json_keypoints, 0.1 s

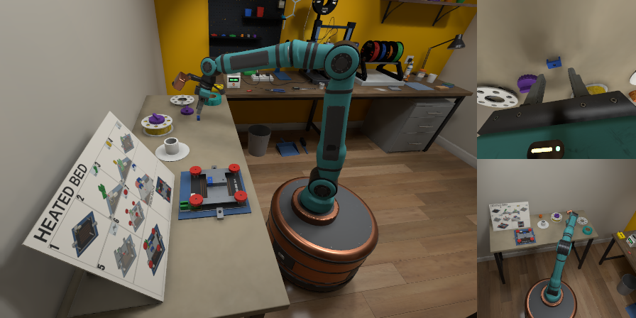R 752 -120 58, 31 10 -95, -31 95 0, 45. Camera 424 906 563, 8 -79 -61, -99 -14 6
{"arm": {"points": [715.4, -132.3, 172.0, 762.1, -151.4, 58.4, 742.0, -89.5, 58.3]}}

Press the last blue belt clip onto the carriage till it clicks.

{"arm": {"points": [715.7, -131.6, 171.8, 762.4, -150.7, 58.2, 742.2, -88.8, 58.1]}}
